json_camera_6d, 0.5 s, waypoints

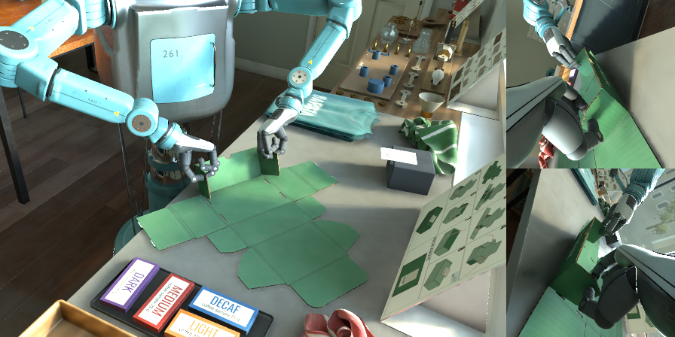R -112 31 1064, 22 93 30, 87 -33 37, 0, tips 18 37 105, 21 51 107, 6 45 62. L 53 -23 1169, 7 97 21, 75 -19 63, 0, tips 18 -37 106, 19 -52 108, 7 -45 63. Base. Camera 688, 8 -83 -55
{"right": {"position": [-0.112, 0.031, 1.064], "rotation": [-0.438, -0.177, 0.881, 0.871, -0.328, 0.367], "gripper": 0.000, "thumb": [0.018, 0.037, 0.105], "index": [0.021, 0.051, 0.107], "middle": [0.006, 0.045, 0.062]}, "left": {"position": [0.053, -0.023, 1.169], "rotation": [-0.657, -0.113, 0.746, 0.750, -0.194, 0.632], "gripper": 0.000, "thumb": [0.018, -0.037, 0.106], "index": [0.019, -0.052, 0.108], "middle": [0.007, -0.045, 0.063]}, "base": [0.000, 0.000, 0.000]}

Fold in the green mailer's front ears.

{"right": {"position": [-0.082, 0.021, 1.091], "rotation": [-0.745, -0.076, 0.663, 0.611, -0.476, 0.632], "gripper": 0.000, "thumb": [0.021, 0.045, 0.101], "index": [0.021, 0.044, 0.103], "middle": [0.006, 0.045, 0.062]}, "left": {"position": [0.022, -0.013, 1.159], "rotation": [-0.315, -0.216, 0.924, 0.947, -0.011, 0.320], "gripper": 0.000, "thumb": [0.019, -0.044, 0.102], "index": [0.021, -0.044, 0.103], "middle": [0.007, -0.045, 0.063]}, "base": [0.000, 0.000, 0.000]}
